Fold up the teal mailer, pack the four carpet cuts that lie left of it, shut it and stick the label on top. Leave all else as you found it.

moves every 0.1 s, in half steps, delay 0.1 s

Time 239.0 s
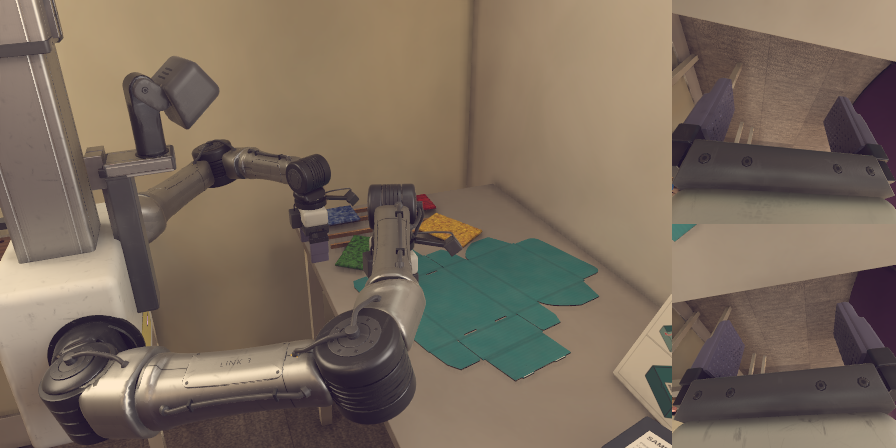C527 R516649465500600500526500404094e501616386 L478666548500600500526500404094e417630602

hold
R500498500 L500498500
R500492500e500492500 L500492500e500492500
R500484500e500484500 L500484500e500484500
R500476500e500476500 L500476500e500476500
R500470500e500468500 L500470500e500468500
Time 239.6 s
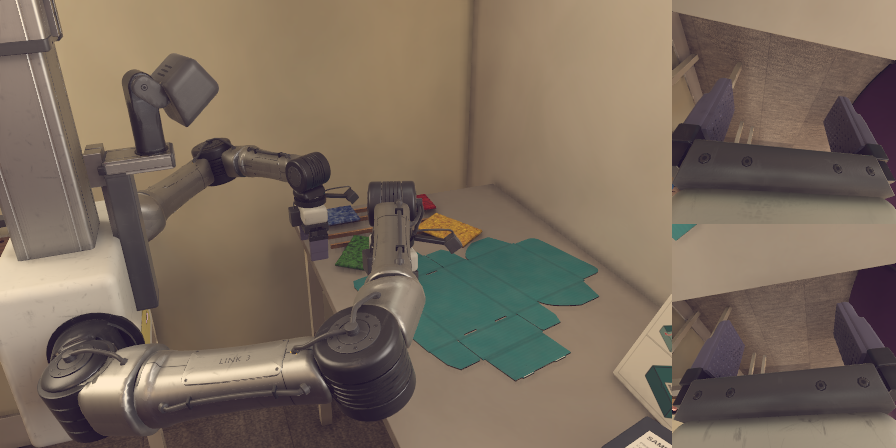C527 R516647465500600500526500404094e501614386 L478664548500600500526500404094e417628602

R500462500e500460500 L500462500e500460500
R500454500e500456500 L500456500e500456500
R500448500e500454500 L500448500e500454500
R500446500e498452501 L500446500e502452499
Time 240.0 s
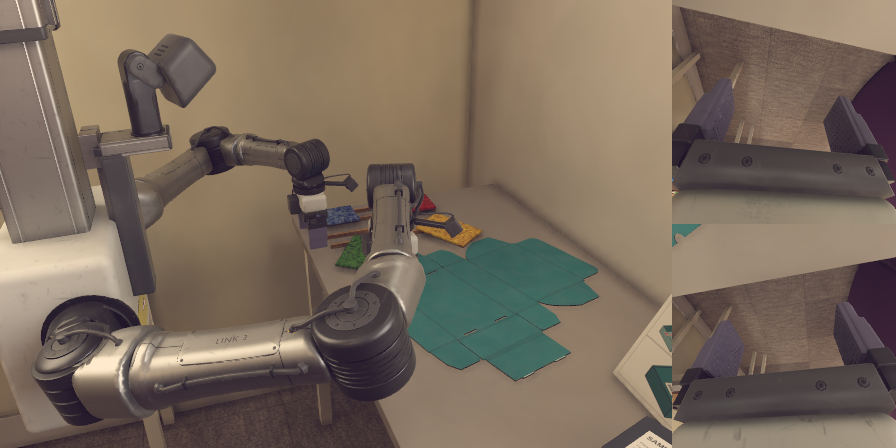C527 R515639465500600500526500404094e501606386 L478656548500600500526500404094e417620602

R500456500e498458501 L500456500e502458499
R500466500e500464500 L500464500e500466500
R500464500e500464500 L500464500e500464500
R500462500e500464500 L500462500e500462500
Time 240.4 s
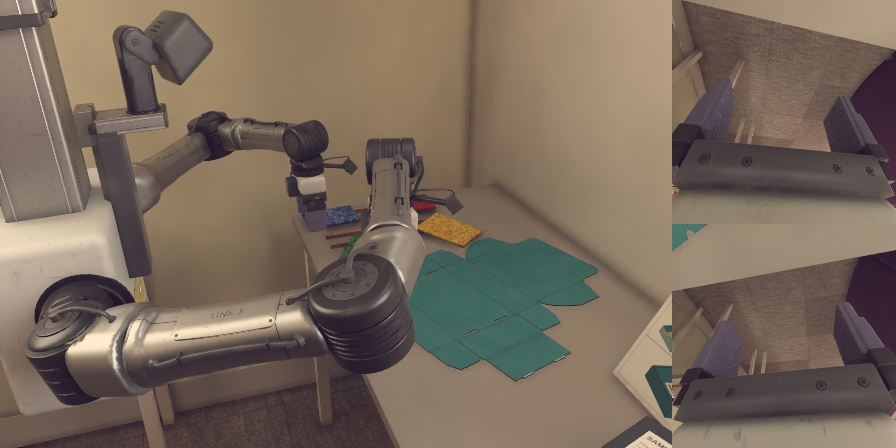C527 R516629465500600500526500404094e501597386 L478646548500600500526500404094e417611602

R500466500e500466500 L500466500e500466500
R500468500e500466500 L500468500e500466500
R500464500e500464500 L500466500e500466500
R500466500e500464500 L500466500e500464500
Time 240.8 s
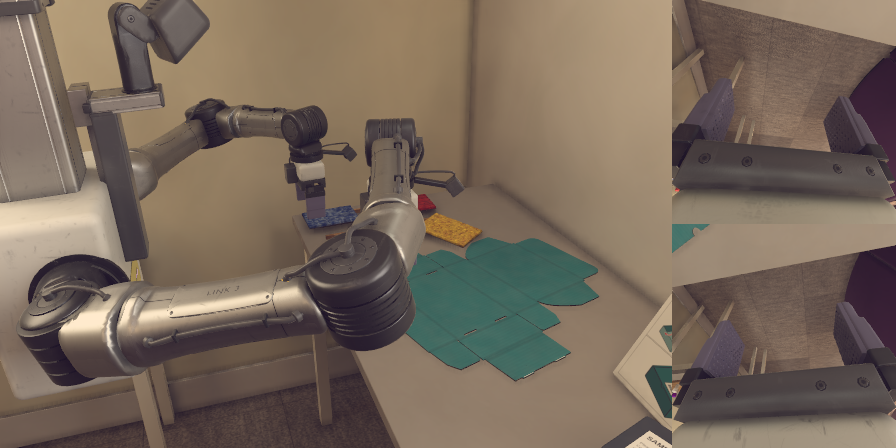C527 R515622465500600500526500404094e501589386 L478638548500600500526500404094e417604602

R500466500e500466500 L500464500e500464500
R500466500e500468500 L500466500e500466500
R500466500e500468500 L500466500e500468500
R500468500e500468500 L500468500e500468500
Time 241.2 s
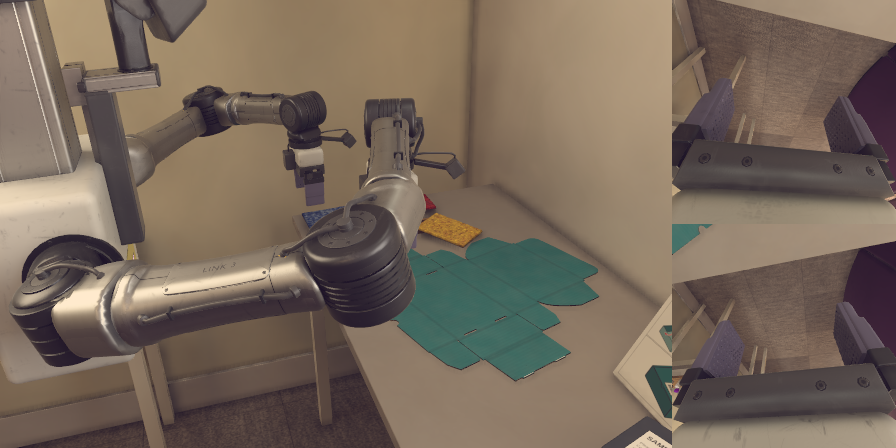C527 R515614465500600500526500404094e501582386 L478631548500600500526500404094e417596602

R500470500e500468500 L500468500e500468500
R500470500e500468500 L500470500e500468500
R500468500e502468499 L500470500e500468500
R502462499e500462500 L500462500e500462500
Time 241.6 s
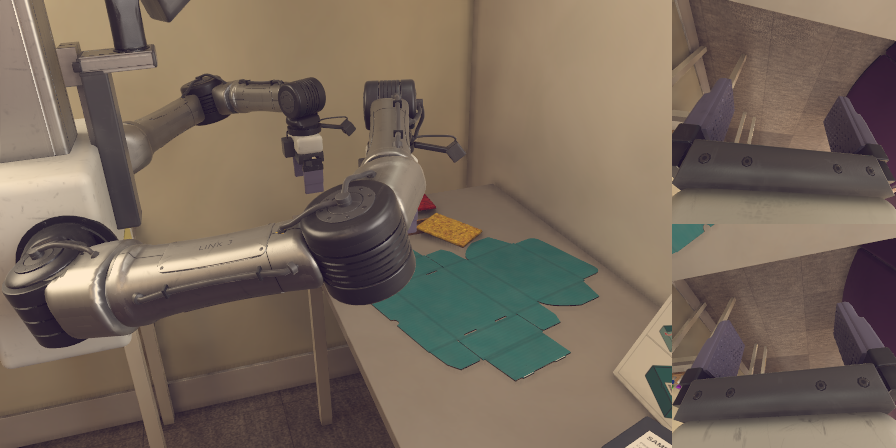C527 R515607465500600500526500404094e501575386 L478624548500600500526500404094e417589602

R502462499e500462500 L500462500e500462500
R500462500e500462500 L500464500e500464500
R498460501e500460500 L500460500e500462500
R500460500e500460500 L500460500e500460500
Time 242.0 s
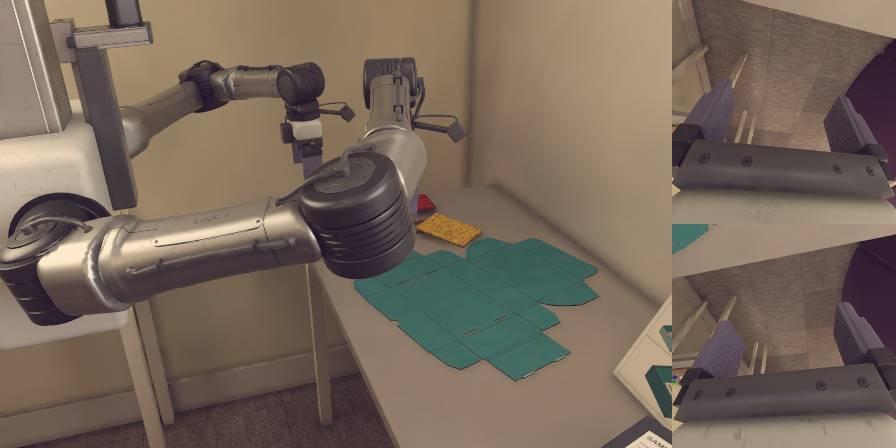C527 R516599465500600500526500404094e501567386 L478616548500600500526500404094e417582602

R500462500e500462500 L500460500e500460500
R500464500e500464500 L500464500e500462500
R500466500e500464500 L500466500e500464500
R500462500e500462500 L500462500e500464500
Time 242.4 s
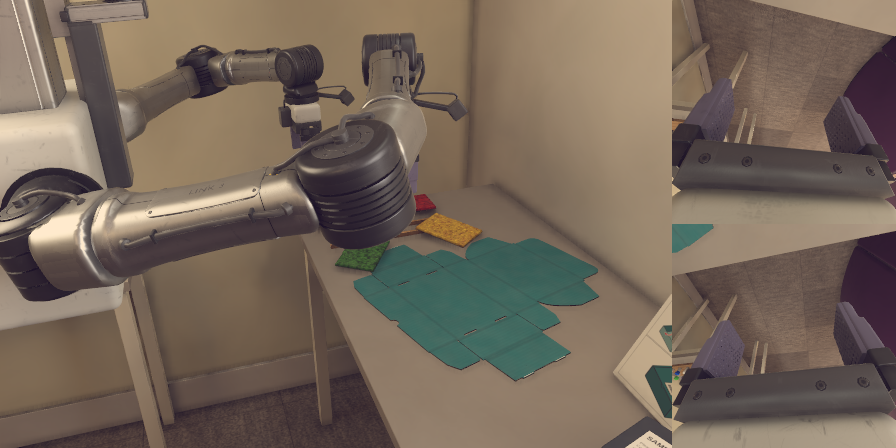C527 R516592465500600500526500404094e501559386 L478609548500600500526500404094e417573602

R500460500e500462500 L500460500e500462500
R500462500e500462500 L500462500e500462500
R500464500e500462500 L500464500e500462500
R500462500e500462500 L500464500e500462500
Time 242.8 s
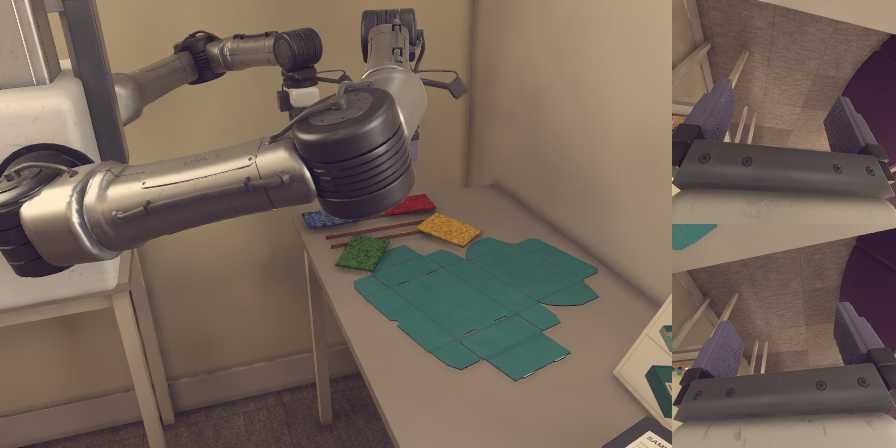C527 R516583465500600500526500404094e501551386 L478600548500600500526500404094e417565602

R500462500e500462500 L500462500e500462500
R500462500e500462500 L500462500e500462500
R500462500e500462500 L500462500e500462500
R500464500e500464500 L500464500e500464500
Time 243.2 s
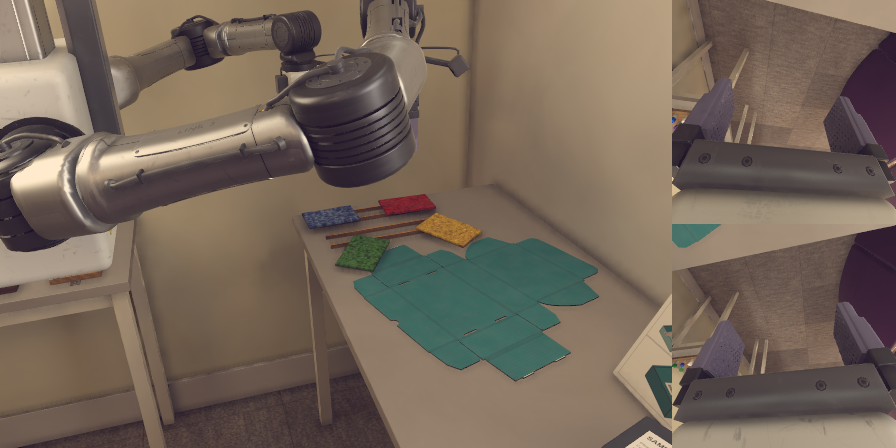C527 R516575465500600500526500404094e501542386 L478592548500600500526500404094e417557602

R500470500e502468499 L500470500e500466500
R500480500e502474499 L500480500e500472500
R500488500e502482499 L500488500e499482498
hold
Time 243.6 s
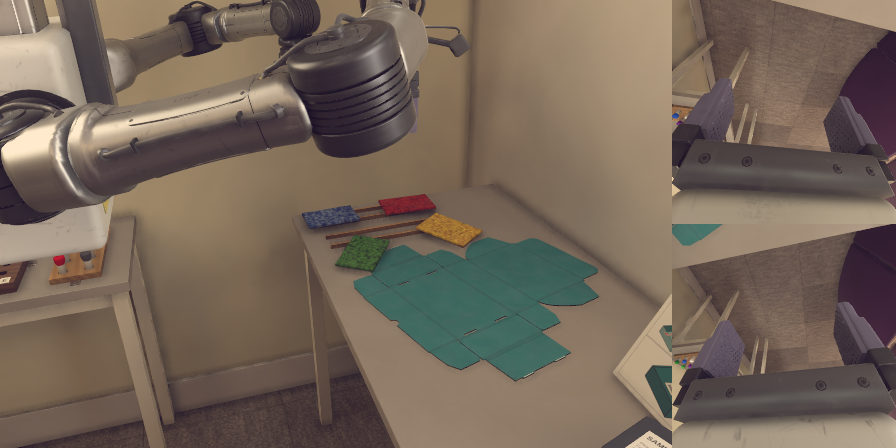C527 R516569465500600500526500404094e501535386 L478585548500600500526500404094e417550602

hold
L498504504502498499500
L490536520504490492500
L481574538505482487500
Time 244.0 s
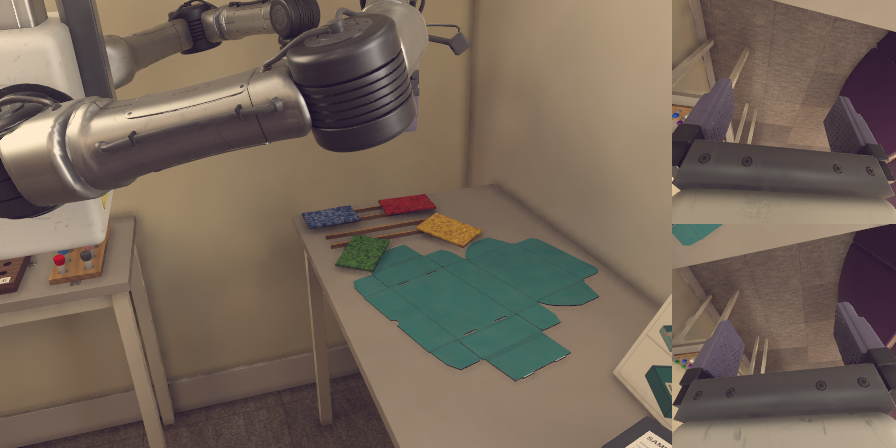C527 R516568465500600500526500404094e501535386 L477585549500600500527500404094e417549603

L475594547507478485500
L475594547507476483500
L475594547509476481500
L475588545507478483500
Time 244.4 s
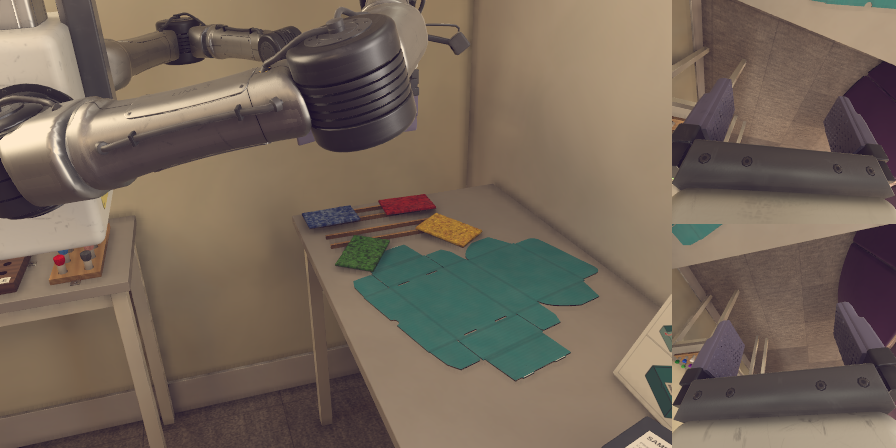C527 R515568465500600500526500404094e501535386 L474601556509599505539501408094e405557607

L484554529
L495518511501496494500
hold
L500498500500500500500
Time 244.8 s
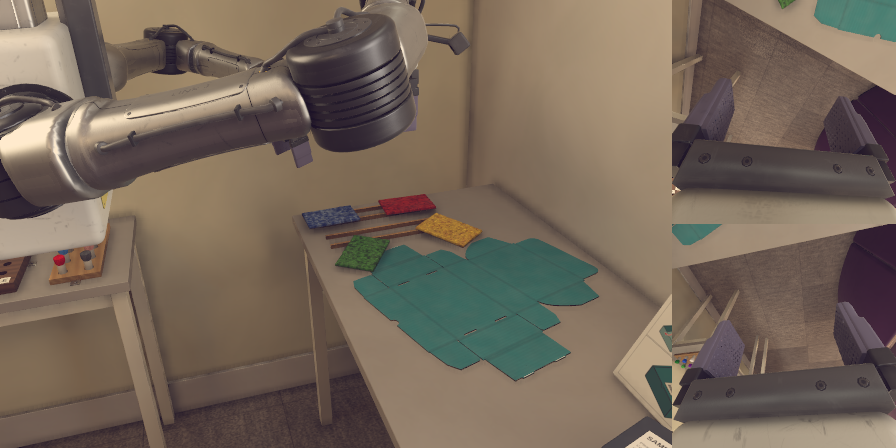C527 R515568465500600500526500404094e501535386 L470615564518598510550500414094e397561608

B501500501
L500498500 B508500508
B522500522
B538499538
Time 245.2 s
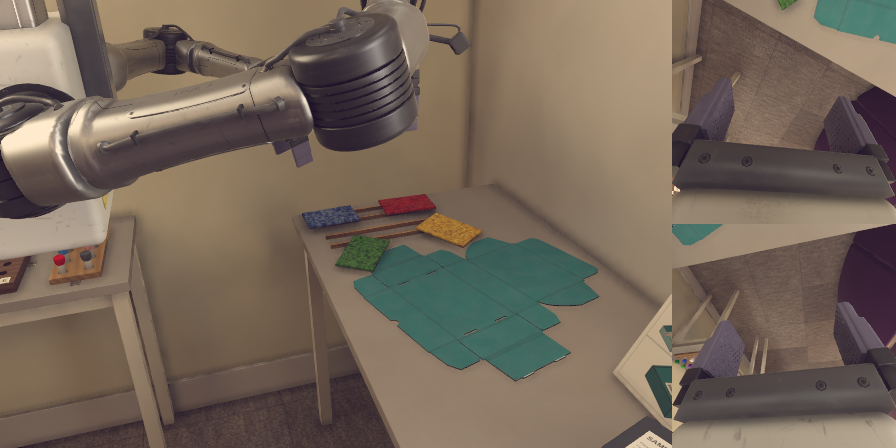C527 R516568466500600500527500404094e503535387 L469615564518598511550500414094e396561609

B550498550
B556496556
B557494557
B552492554
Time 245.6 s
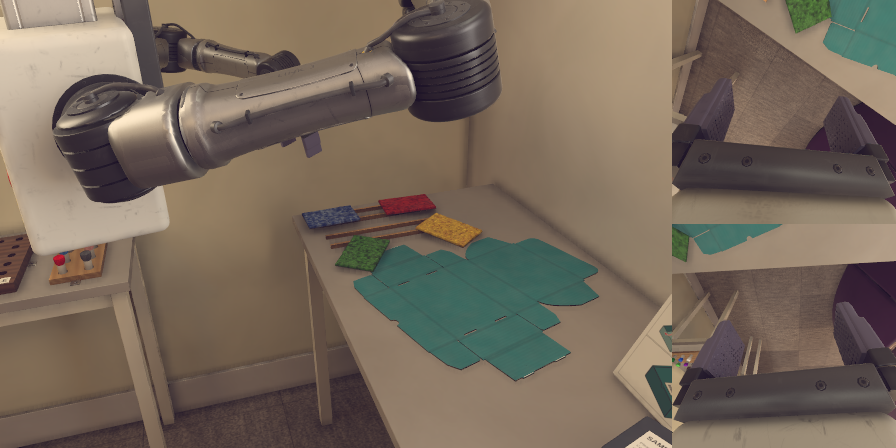C527 R533568489500600500540500408094e530535408 L473615580517598513562500422094e394561613

B542491545
B529493531
B514497514
hold
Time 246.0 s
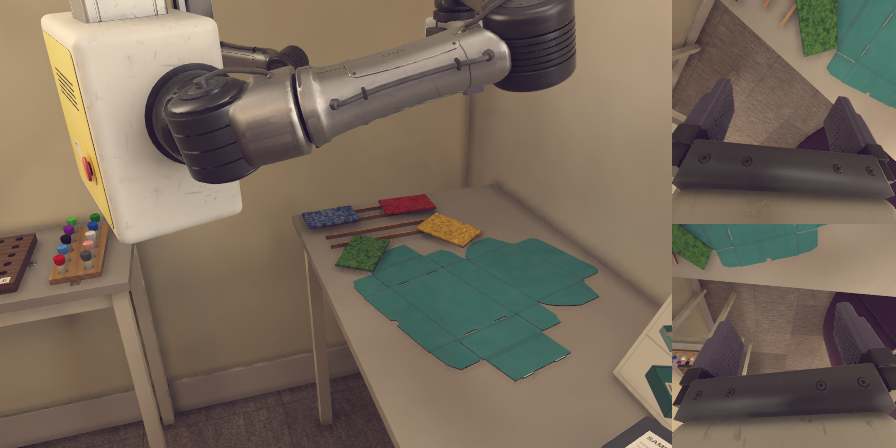C527 R547568510500600500552500414094e554535430 L476615593515598515572500431094e393561615

hold
hold
hold
hold
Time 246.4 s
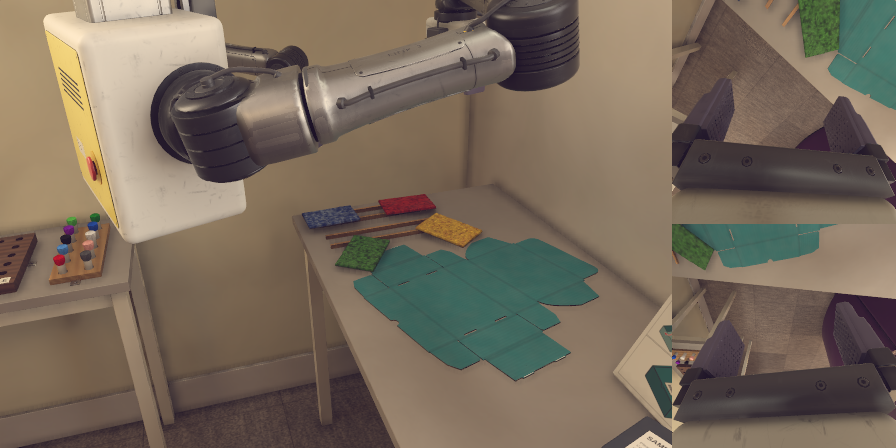C527 R547568511500600500552500415094e555535431 L475615593515598515572500431094e393561615

hold
R503550505 L523548498497490502495
R507600510 L545594497492478506490
R507624510 L554618493490474507500
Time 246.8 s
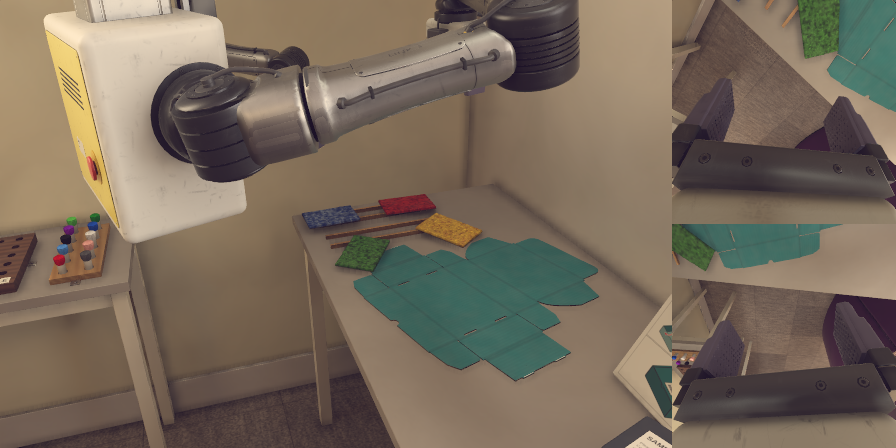C527 R547571512500600500552500415094e555536431 L477618593514598515574500433094e395563616

R507620510e506558505 L554616493490474507484
R505622511e503558508 L553618494493474507500e580554485
R507620510500502500500e503560510 L554616496493474507489e581554479
R507620510e499562513 L555616495495474506500e547534486
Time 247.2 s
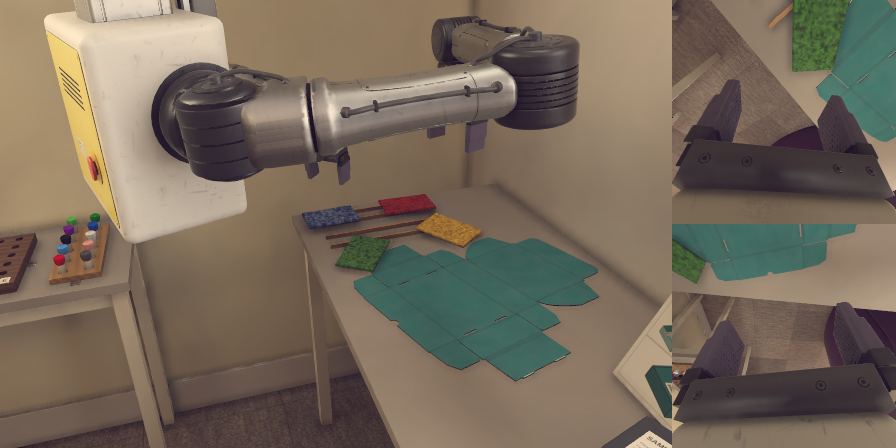C527 R548598514500600500552500415094e557550433 L488643592505599510586500448078e412574614

R507620510e498562514 L558614495495476506500e578564464
R505620511e494564516 L563614495496482505500e581572455
R507618510502500499497e491564519 L560604491498488504500
R507620510e488564518 L538564495
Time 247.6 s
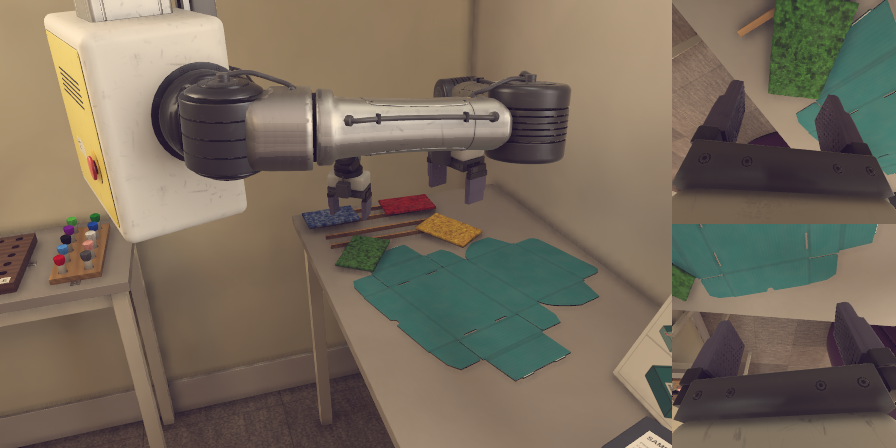C527 R550620516500600500551500414094e556563436 L499664591500600506592503462074e429587607

R507620513e485564523 L514522500500498500500
R507620513500502500500e481564526
R505618511e477568526
R506618508e474566529
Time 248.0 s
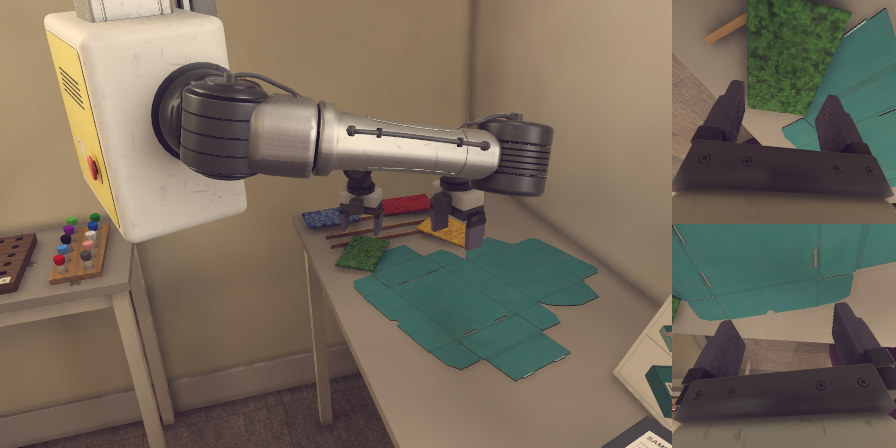C527 R551649518500600500551500414091e553577441 L505676591498600505594504466074e435592602

R507618510e469564532
R508620511e462566537
R507612510e458564537
R505570507
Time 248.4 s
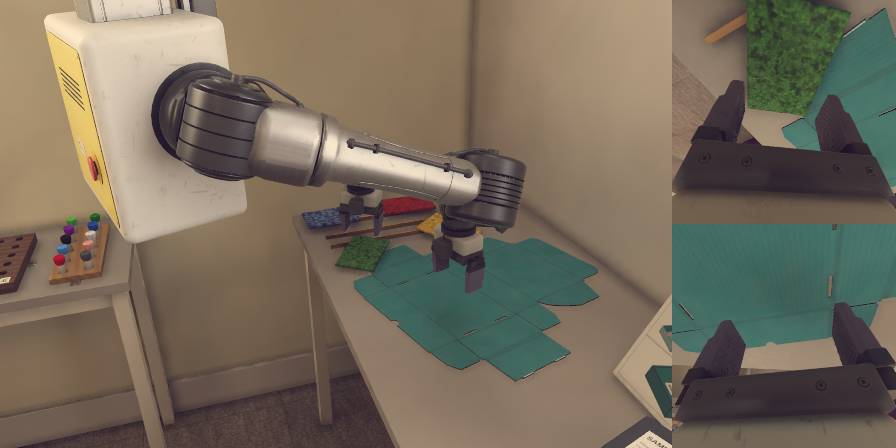C527 R553675520500600500551500414091e546591448 L506675590498600505594503466074e435592602

R502522503
R504498502
hold
hold
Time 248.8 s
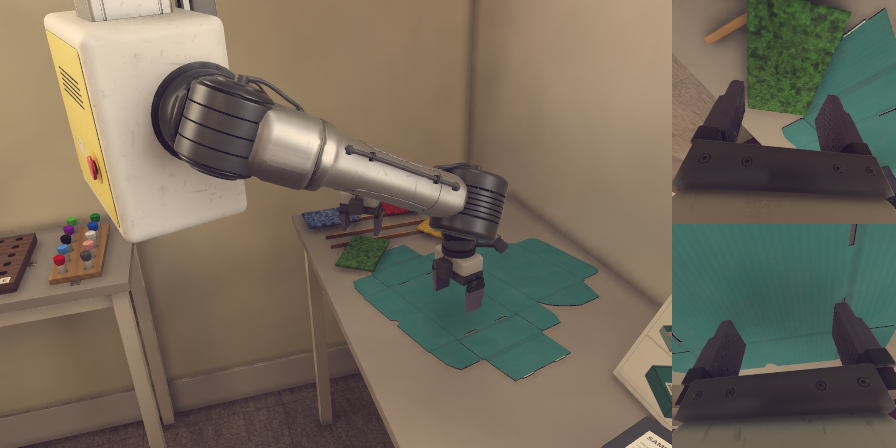C527 R554684521500600500551500414091e543597451 L506676590499600505594503465074e435592602

hold
hold
hold
R498500501
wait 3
R502532499 L500526500
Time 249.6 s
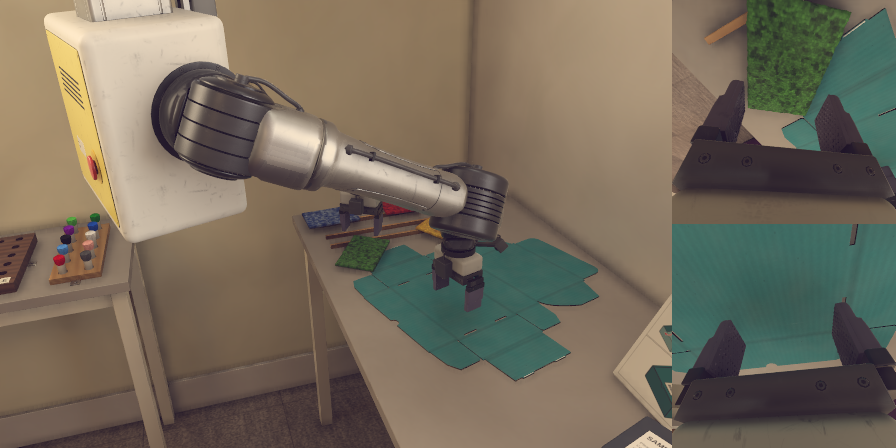C527 R553684521500600500550500414091e543597451 L506676590499600505594503465074e435592602

R506562498 L501552502
R500560497 L499564498
R500534497 L500558500
R503512500 L503546500
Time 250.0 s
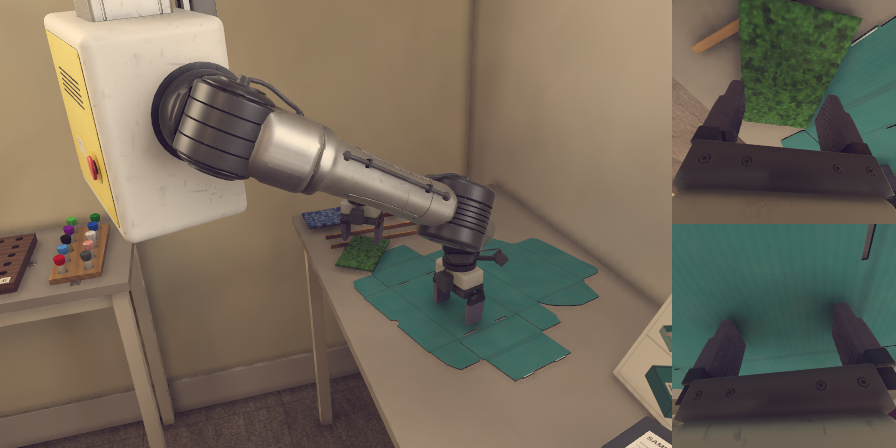C527 R554693521500600500550500414091e538602454 L506684591498600505594503465074e437597599

L500532500
L486516498502496499500
R499508498500502500500 L471508494502492499500
L452510488503488500500
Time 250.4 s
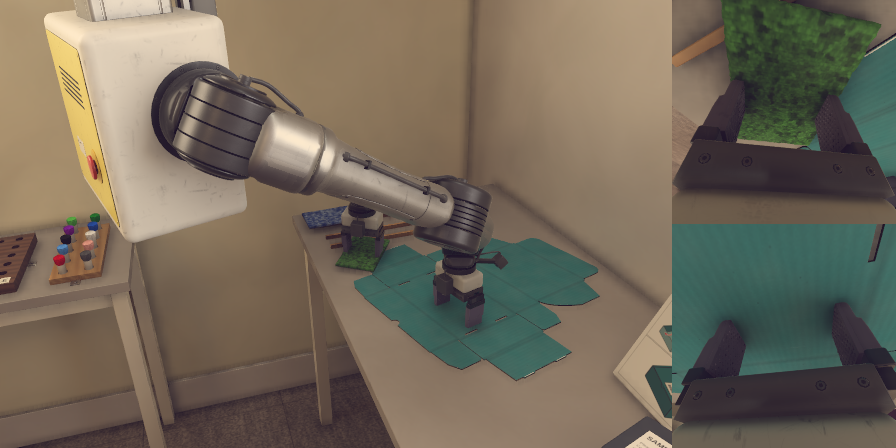C527 R554694521500600500551500414091e537603455 L505691590499600506594503466074e437601597

L443510482503486500500
L430510478503484498500e449496522
L427512476504482495500e446496521
L428514475502484496500
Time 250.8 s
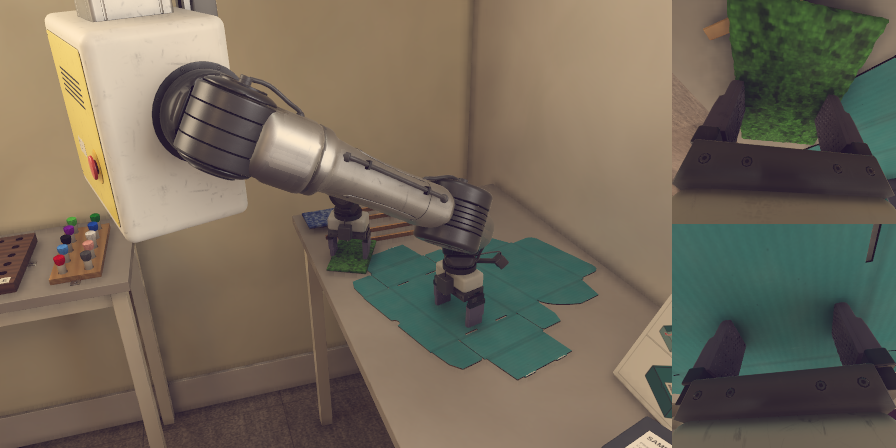C527 R554694521500600500550500413091e537603455 L496691587501600507597501476074e429600600

L435516475497486500500
L445518475488488504500
R497500495 L457516477482488503500
R498464497e522474487 L468504483485492503500
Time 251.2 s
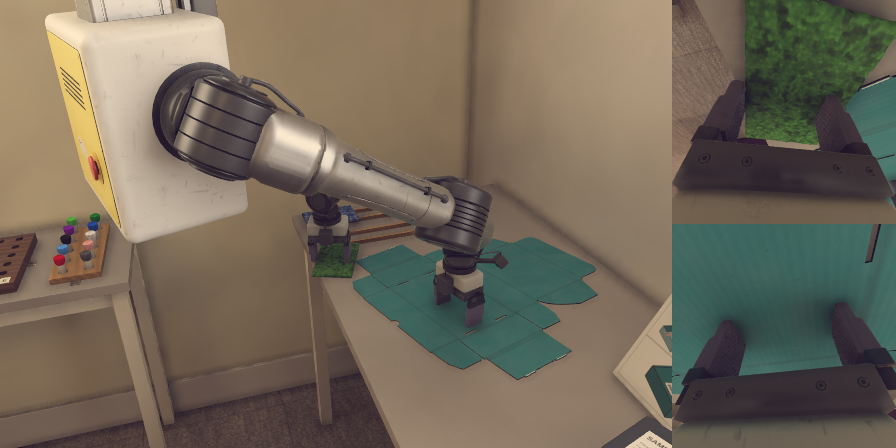C527 R554694522500600500550500413091e538603455 L484691583502600506599499486074e419600603

R497430495e537452476 L483490490492496503497
R506438498 L503478500
R507474503
hold
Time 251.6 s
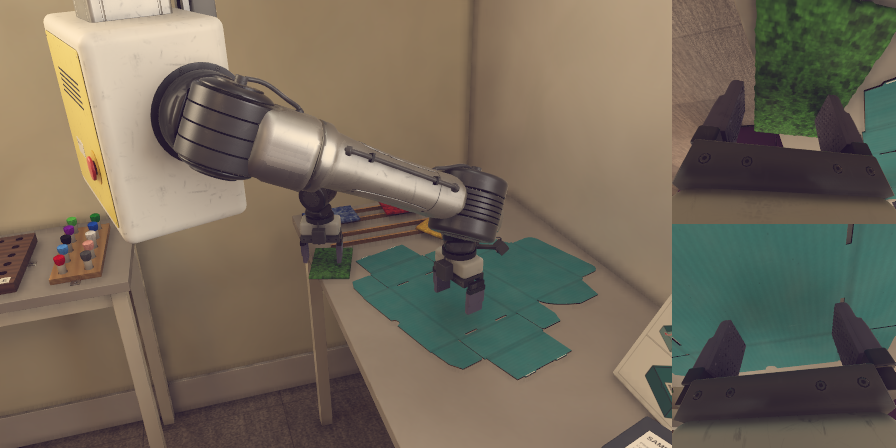C527 R554684521500600500550500413091e543597451 L481690581500600500600500490074e416599604

hold
hold
hold
hold
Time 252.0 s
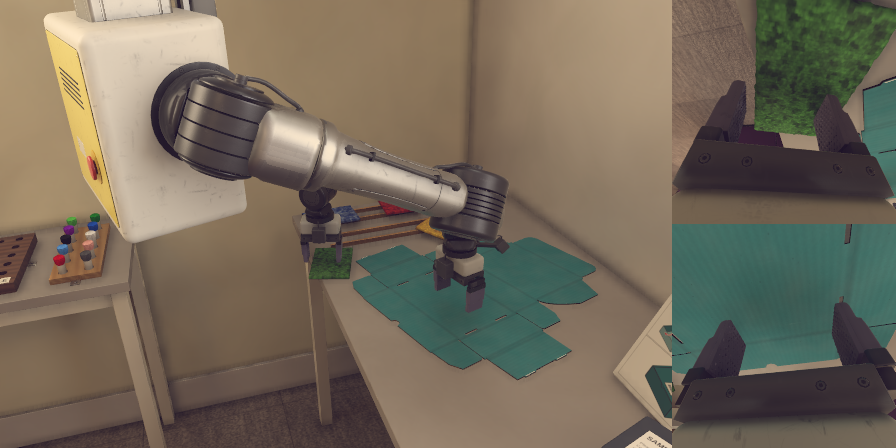C527 R554684521500600500550500413091e543597451 L480690581500600500600500490071e416599604

hold
hold
L519506506
L535512512500498500500
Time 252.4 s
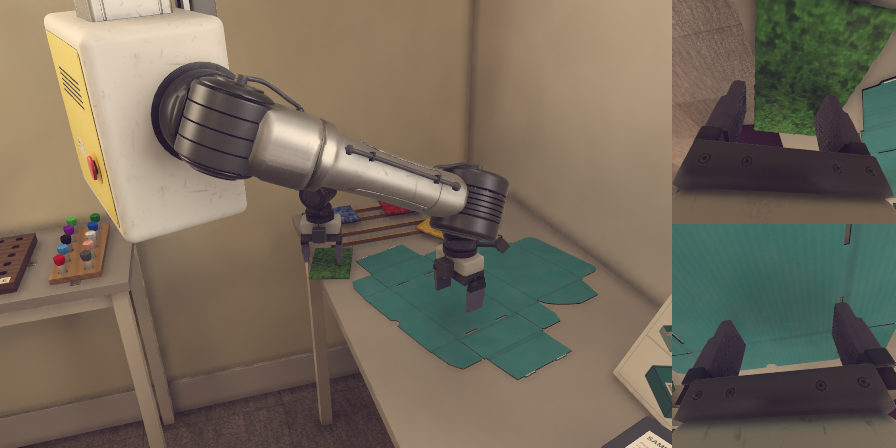C527 R554684521500600500550500413091e543597451 L480690581500600500600500490071e416599604

L530516508
L510518503500498500500
L487514499500492500500
L477508495500486500500
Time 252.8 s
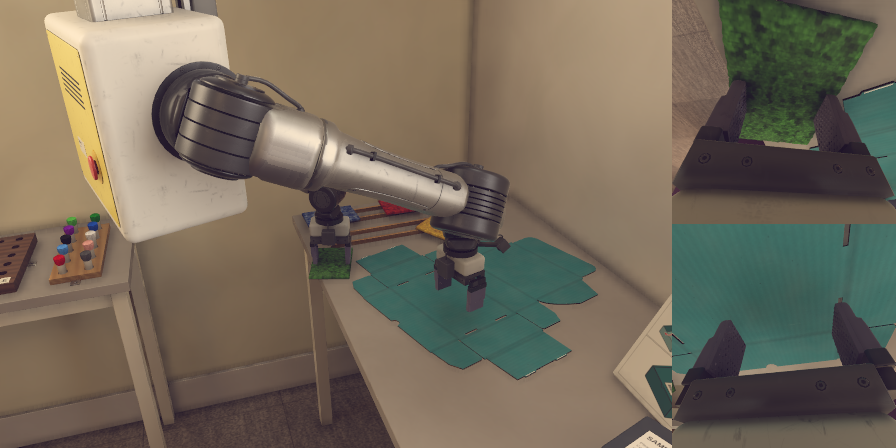C527 R554684521500600500550500413091e543597451 L486693583500600500600500491071e420601602

L471508491500482500500
L475506489500484500500
R499500498 L484490492500490500500
L492476496e491484511
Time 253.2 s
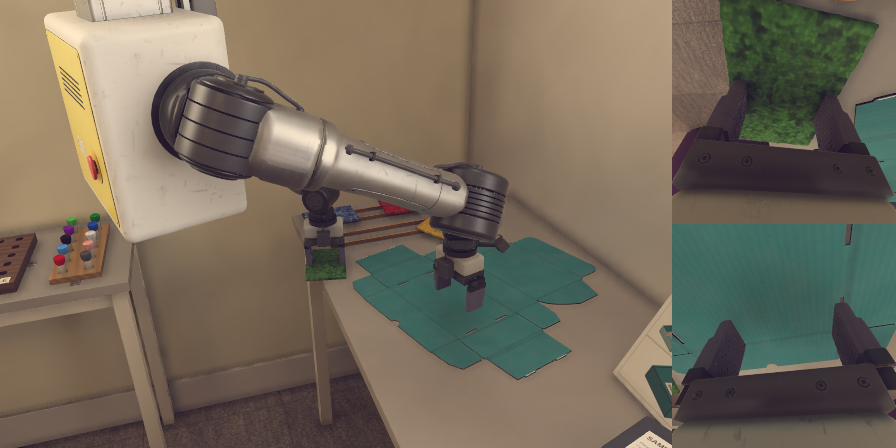C527 R554684521500600500550500413091e543597451 L481693582500600500600500502071e417601603

L498478501
hold
hold
hold
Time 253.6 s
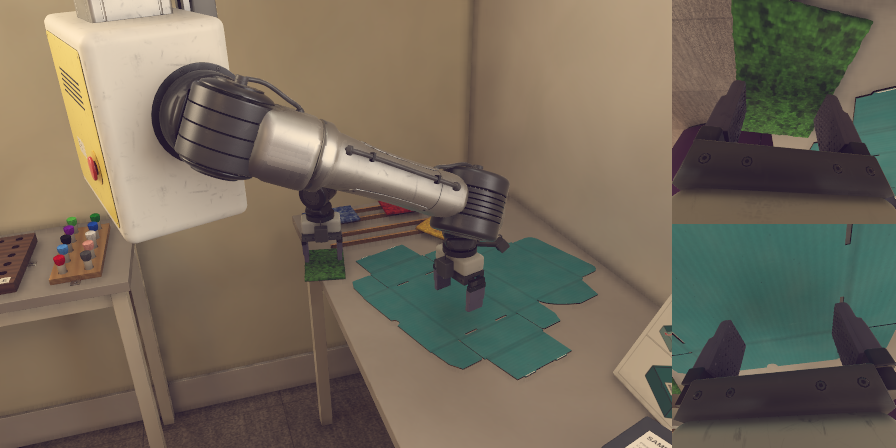C527 R554684521500600500550500413091e543597451 L480689582500600500600500504071e415599604

hold
hold
R498486484500500500495 L512470489500514500500
R496474463501498502489 L525442477497530500497
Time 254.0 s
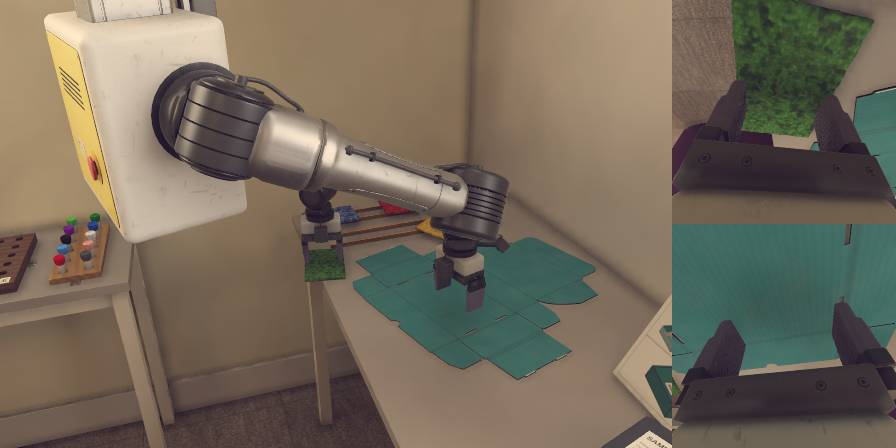C527 R554684521500600500550500413091e543597451 L480689581500600500600500504071e415599604

R500474441503498500500 L543444464496546498500
R496482429504500502484 L552468456498558497500
R491490415504500502500 L559484445498568497500e565494488
R492494410505498504493 L561492444498574497500e569496483
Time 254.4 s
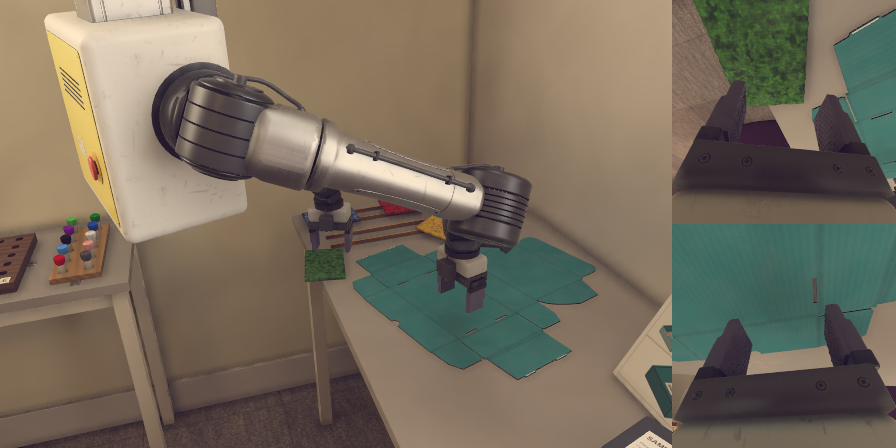C527 R553679512500600502551502414076e548593438 L487680576501600498598499479071e421596605

R493500411 L562498446497574495494e570500477
R492506417502498503495 L559506448497570495492
R493526431502500503500e498500442 L550524457498558494500
R495540445502500503500e494508460 L539538465499546496500
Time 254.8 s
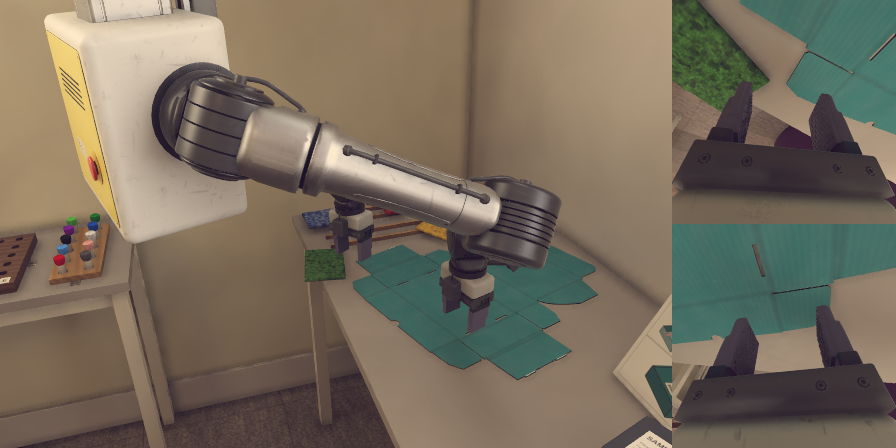C527 R551679492498600505551505414060e551591419 L501679563503600495569495428060e436596600

R495530469 L520530480500526497500
L505512494500510500500
hold
hold
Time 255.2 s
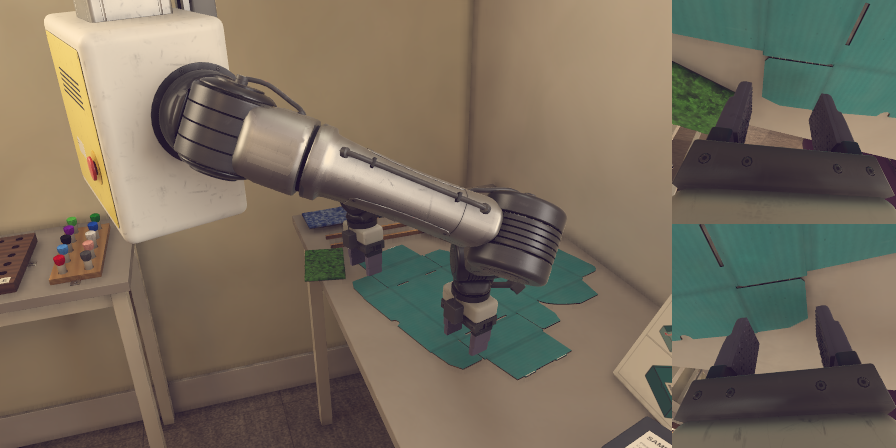C527 R551684484496600506551507414060e550592414 L506684558504600494551493415060e442599596

R502532499 L503530498
R502560499 L505560497
R499558498 L502556496
R500532500 L500532497
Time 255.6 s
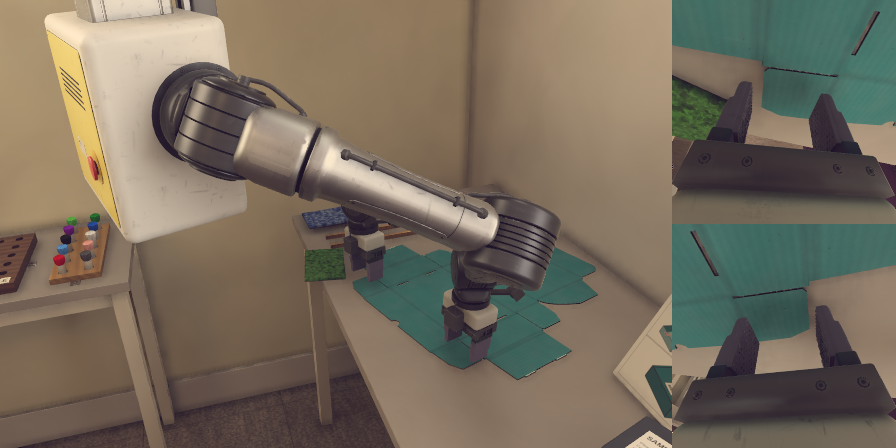C527 R551690484496600506551507414060e548596416 L507690558503600494551493414060e443602593

R502512503
L501506502
hold
hold
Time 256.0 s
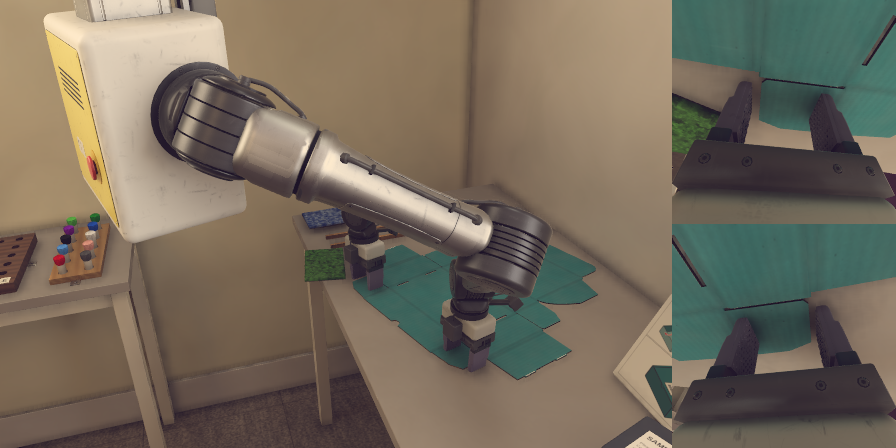C527 R551694484497600505551506414060e547598417 L507694558503600495552494415060e444604591

R497502510 L507504493
R493502517 L511502485
R491500521 L512502482
R492500516 L510502486
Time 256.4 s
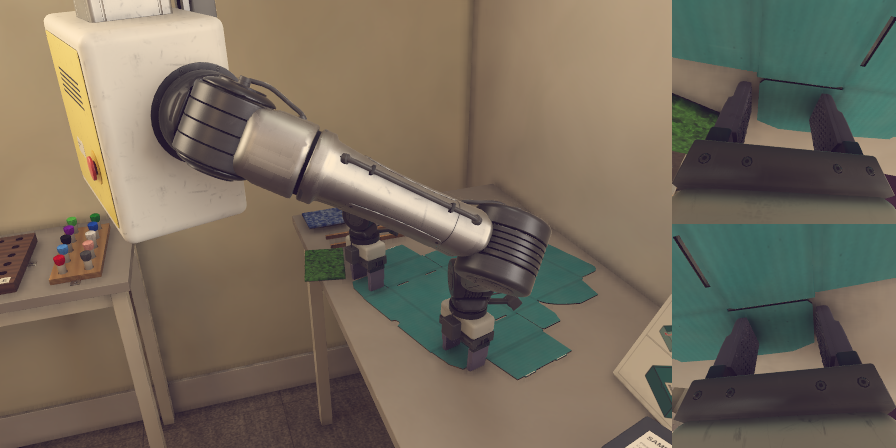C527 R550694485497600505551506414060e547598418 L507694557502600496552495415061e445604590

L506500488
R494498509 L506498488
R494492509 L507494490
R493488510504500502500 L506490491
